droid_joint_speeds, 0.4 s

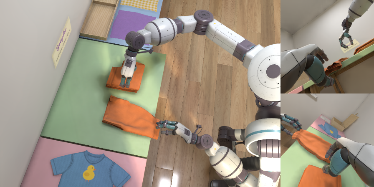R joints 118 42 -77 85 109 -65 -42, 825 -109 876, 1 5 -100, 18 98 5, 31, tips 21 32 153, 30 84 154, 6 83 154. L joints 14 12 -23 133 -84 -26 78, 586 87 766, 92 0 -39, -39 -1 -92, 71, tips 21 -12 153, 30 -103 155, 6 -104 154. Torso joints 284. Base. Camera 654 874 2389, 5 -52 -85, -98 -19 6

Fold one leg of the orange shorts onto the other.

[0.00, 0.00, 0.00, 0.00, 0.00, 0.00, 0.00, 0.75, 0.000, 0.000, 0.000, 0.000, 0.000, 0.000, 0.000, 0.000, 0.000, 0.10, 0.01, 0.00, -0.06, 0.10, -0.02, -0.06, 0.41, 0.000, -0.003, 0.000, 0.000, 0.000, 0.000, 0.000, 0.002, 0.000, 0.001, 0.000, 0.000, 0.000]
